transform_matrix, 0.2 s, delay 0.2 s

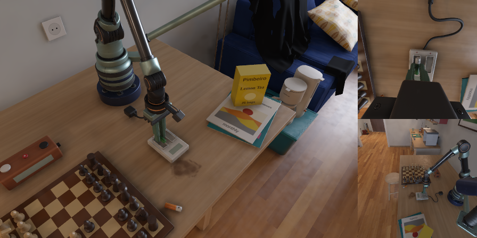R 288 180 55, -1 -1 -100, -70 71 0, 12. Camera 822 240 710, -68 0 -73, 2 100 -1
matrix: -0.715 -0.699 -0.009 0.288 -0.699 0.715 -0.006 0.180 0.011 0.002 -1.000 0.055; gripper: 0.012

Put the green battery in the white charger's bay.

matrix: -0.711 -0.703 -0.010 0.290 -0.703 0.711 -0.005 0.180 0.010 0.003 -1.000 0.052; gripper: 0.000
